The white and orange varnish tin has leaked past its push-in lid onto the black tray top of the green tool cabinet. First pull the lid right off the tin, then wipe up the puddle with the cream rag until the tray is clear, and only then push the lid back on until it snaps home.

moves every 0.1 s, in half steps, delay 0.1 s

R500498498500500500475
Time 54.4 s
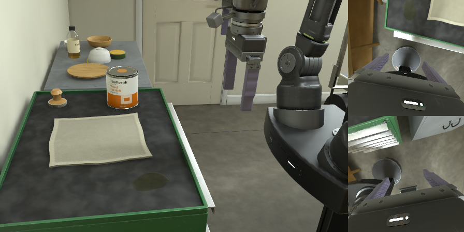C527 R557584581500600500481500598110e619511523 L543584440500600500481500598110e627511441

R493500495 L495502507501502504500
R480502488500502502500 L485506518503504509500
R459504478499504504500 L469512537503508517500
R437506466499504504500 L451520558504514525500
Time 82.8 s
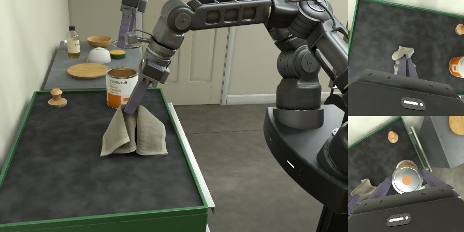C527 R466580534479598501505500600102e564525540 L478604460458591497492500600005e590542481

hold
hold
hold
L484506507500502502500
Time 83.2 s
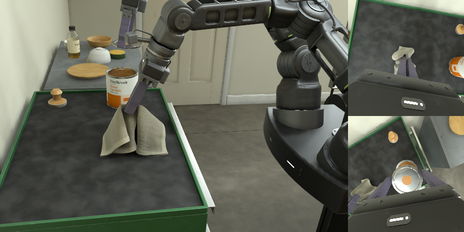C527 R466580534479598501505500600102e564525540 L478604460458591497492500600005e590542481

L464516520500506502500
L443528533501508504500
L428536540501510506500
L421538545501512508500e441542477
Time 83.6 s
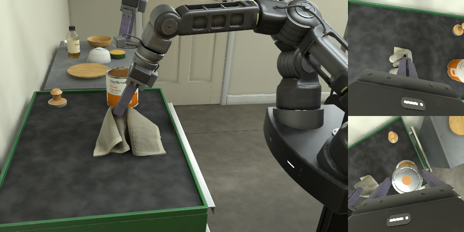C527 R466580534479598501505500600102e564525540 L466610466456590499498500600005e580549479

L421538547501514508500
L421538545503514509500
L425540543503514509500
L443542533503512507500e451546457
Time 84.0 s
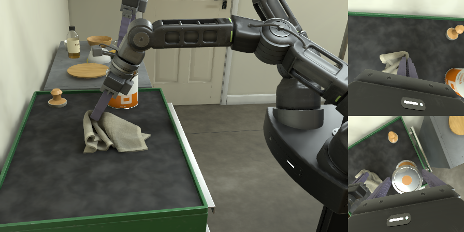C527 R466580534479598501505500600102e564525540 L449620476452588503508500600005e566561471

L468540521501508506500e471522468
L488530510e492506486
L499522504502502502540
L502512498
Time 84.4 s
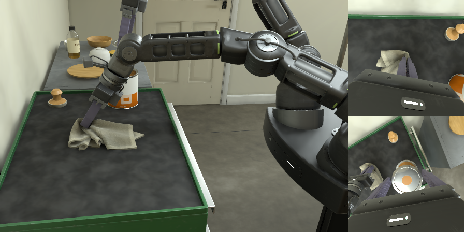C527 R466580534479598501505500600102e564525540 L444627479450586505511500599005e563564468

hold
hold
L504498499
hold
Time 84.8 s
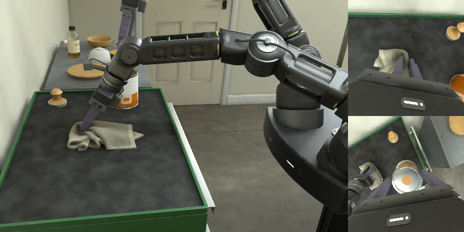C527 R466580534479598501505500600102e564525540 L444628479450586506511500599029e563564468

hold
hold
hold
hold
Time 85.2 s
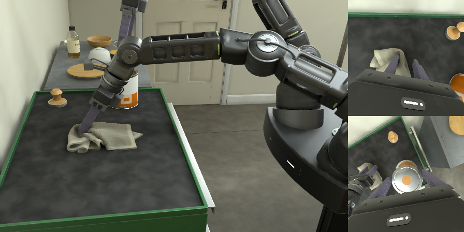C527 R466580534479598501505500600102e564525540 L444628479450586506511500599045e563564468

hold
R500508498 L509484496500500500535
R496520499 L520466491
R492530499 L537446486
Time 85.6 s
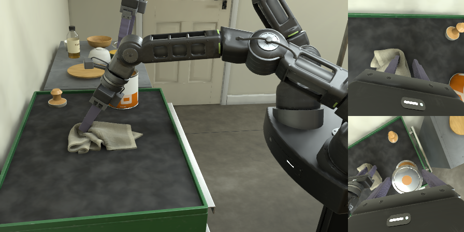C527 R465582534480598501505500600102e563525540 L446625478450586506511500599051e565561469

R488538498 L550438481
R488542500 L563444467e552430513
R488544500 L571456454498500498500e556428504
R490540498 L577466447e557432500
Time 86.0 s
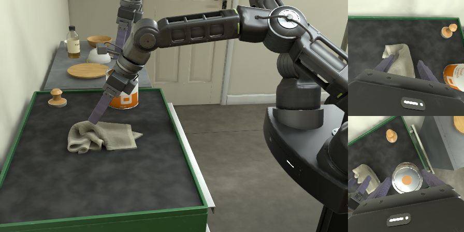C527 R462592534480598501505500600102e560528540 L458613472450586506511500599080e577546472

R494536499 L577468445498500498500e558438496
R498526500 L577468443e557444490
R502516498 L577468445499498496500e555450486
L577466445
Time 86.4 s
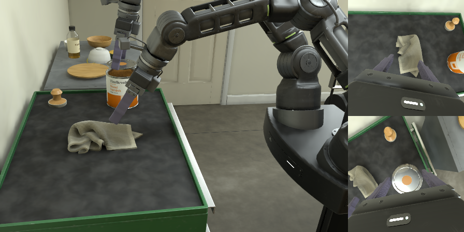C527 R461598534480598501505500600102e559529540 L475607460451587506511500599080e590532470

R502500498 L575466442
L575468442498500498500
L573468444499500496500
L561474456
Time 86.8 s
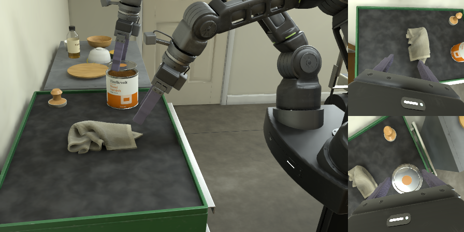C527 R461598534480598501505500600102e559529540 L491600449452588506511500599080e604523466

L544480467e531480483
L524488482
L508496491
hold
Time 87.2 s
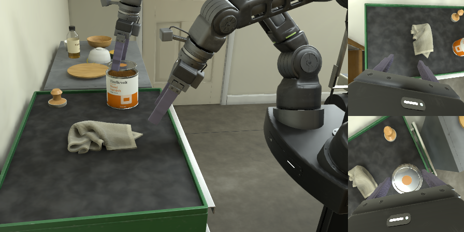C527 R461598534479598501505500600102e559529540 L496598444453588505511500599080e608520463

hold
R504504499
R504512499
R502516500
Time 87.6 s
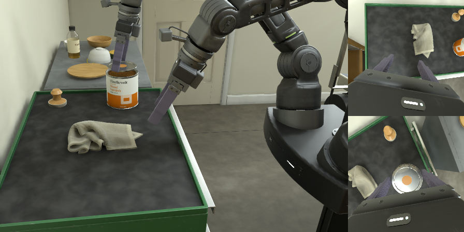C527 R461600534480598501504500600102e559529540 L496598444453588505511500599080e608520463

R502516498
R502512498
R502508498
hold
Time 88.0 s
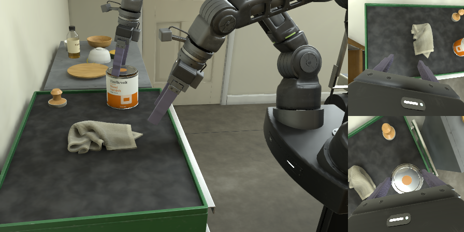C527 R461603534479598501505500600102e559529540 L496598444453588505511500599080e608520463

hold
hold
R502500498500500500510
hold
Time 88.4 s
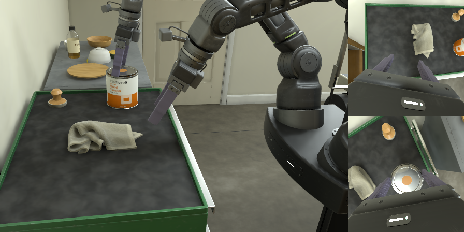C527 R461603534479598501505500600102e559529540 L496598444453588505511500599080e608520463

hold
hold
hold
hold
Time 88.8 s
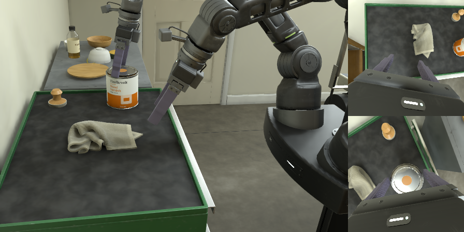C527 R461604534480598501505500600110e559529540 L496598444453588505511500599080e608520463

hold
hold
R502492498
R502488498
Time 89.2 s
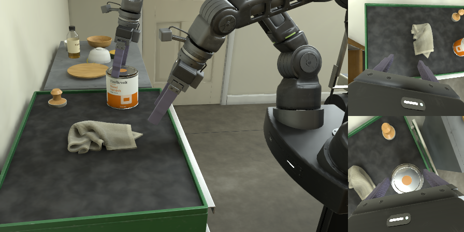C527 R461603534480598501505500600110e559529540 L496598444453588505511500599080e608520463

R502486498
R505486497
hold
R502496498
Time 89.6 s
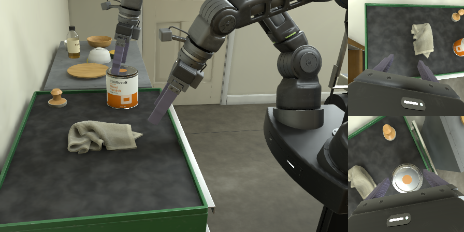C527 R461601533479598501504500600110e559528540 L496598444453588505511500599080e608520463

R502498500500500500475
hold
hold
hold
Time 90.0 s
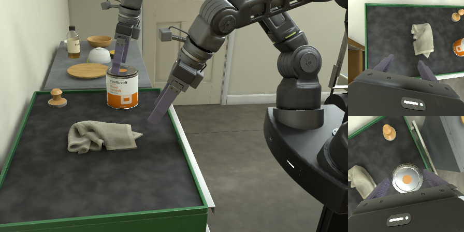C527 R461601534480598501505500600107e559529540 L496598444453588505511500599080e608520463

hold
hold
hold
hold
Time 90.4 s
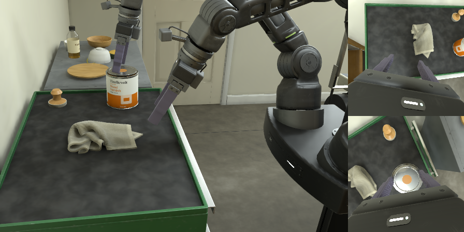C527 R461601534480598501505500600085e559529540 L496598444453588505511500599080e608520463

hold
hold
R502502498
R502506498
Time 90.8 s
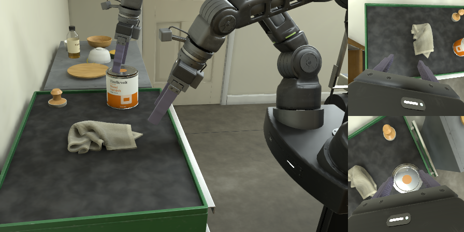C527 R461601534479598501504500600085e559529540 L496598444453588505511500599080e608520463

R502512498
R502516498
R502520498
R502528498
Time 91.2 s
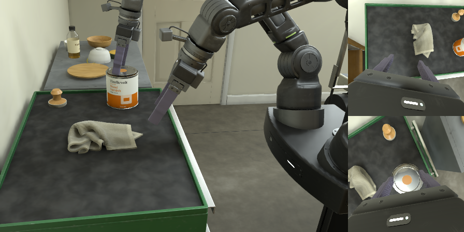C527 R461602534479598501505500600085e559529540 L496597444453588505511500599080e608520463

R502536498
R502542498500500498500
R502546498
R502550498
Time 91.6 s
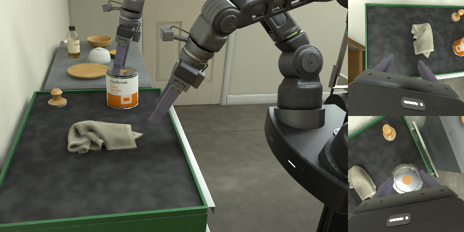C527 R461603534477597501505500600085e559528540 L497597444453588505511500599080e608520463

hold
hold
R502542498
R502532498
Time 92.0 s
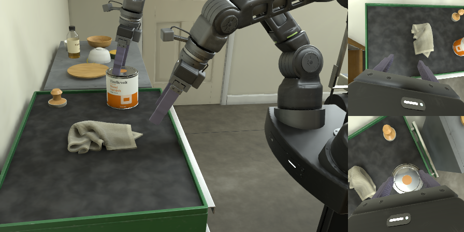C527 R461603534477597501505500600085e559529540 L497597444453588505511500599080e608520463

R504512499
R506490499500500498525
R514464499
R527440497
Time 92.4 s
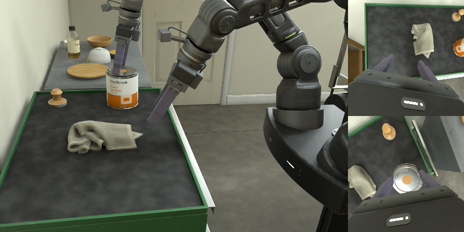C527 R462600534479598501504500600085e560528540 L496598444453588505511500599080e608521463

R550438495
R568448494 L504498499
R582458496
R588466496
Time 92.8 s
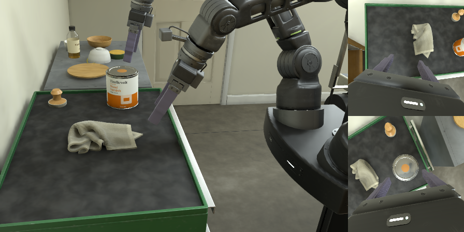C527 R475588533478598501505500600110e574520544 L496597444453588505511500599080e608520463

R572476495
R547484496
R523494498
R509498497
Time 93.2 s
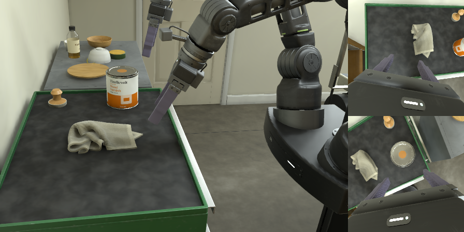C527 R486585532478598501505500600110e584517547 L496597444453588505511500599080e608520463

hold
R502498498
hold
hold
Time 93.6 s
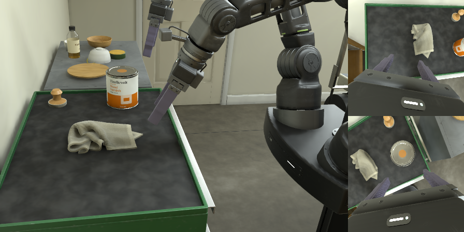C527 R486585532479598501505500600110e583517547 L496597444453588505511500599080e608520463

hold
hold
hold
hold
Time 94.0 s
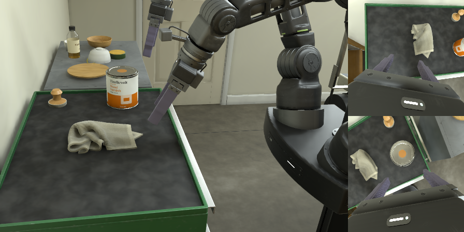C527 R486585532479598501505500600110e583517547 L496597444453588505511500599080e608520463

hold
hold
hold
hold
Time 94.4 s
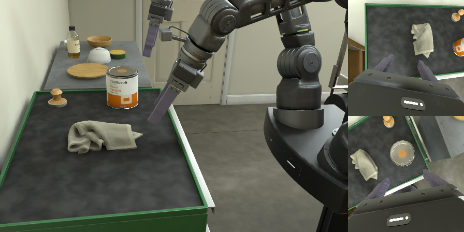C527 R486585532479598501505500600110e583517547 L496597444453588505511500599080e608520463

hold
hold
hold
hold
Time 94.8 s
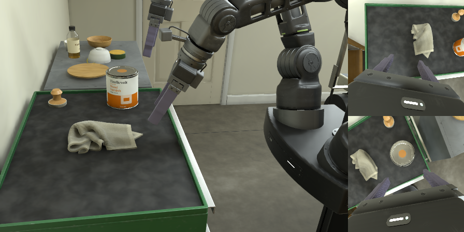C527 R486585532479598501505500600110e583517547 L496597444453588505511500599080e608520463

done
